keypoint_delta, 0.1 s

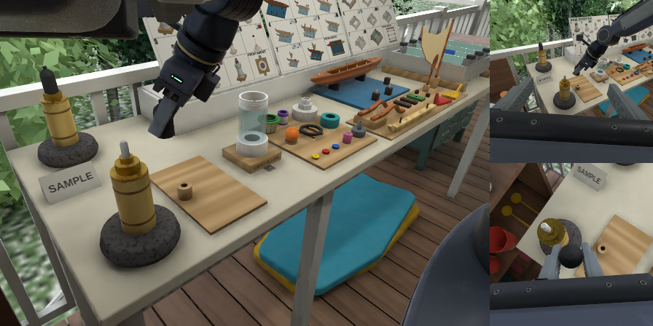R -128 232 493, -49 87 8, 17 0 99, 29. L -91 12 141, -19 27 94, 98 4 18, 110. Camera 456, 1 53 85, 100 -2 0

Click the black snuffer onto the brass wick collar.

R460482479503500521491500466 L500500500500500500500500500
